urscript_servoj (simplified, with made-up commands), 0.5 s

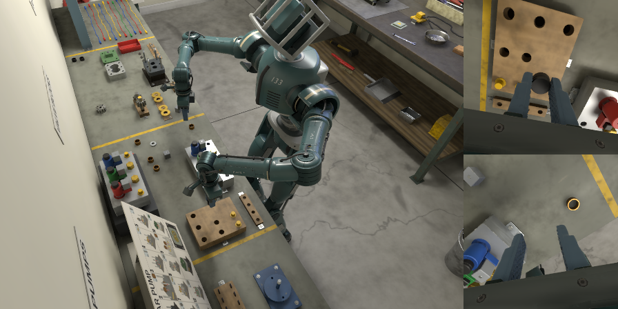R joints 80 51 -79 116 -94 96 -91, 406 -197 156, 0 0 -100, -42 -91 0, 42. L joints 105 49 -112 94 99 -79 43, 493 268 150, 0 0 -100, 1 -100 0, 23. Torso joints 443. Base. Camera 726 898 1160, -30 -59 -75, -90 44 1
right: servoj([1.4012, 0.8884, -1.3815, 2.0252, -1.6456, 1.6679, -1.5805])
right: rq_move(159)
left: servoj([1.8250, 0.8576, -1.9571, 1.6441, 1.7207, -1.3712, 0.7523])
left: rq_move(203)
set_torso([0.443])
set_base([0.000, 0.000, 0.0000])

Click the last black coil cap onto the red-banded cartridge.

right: servoj([1.3377, 1.2576, -1.3760, 2.0284, -1.6513, 1.5849, -1.7557])
left: servoj([1.8503, 0.6359, -1.9272, 1.8165, 1.7434, -1.3433, 1.1363])
left: rq_move(254)
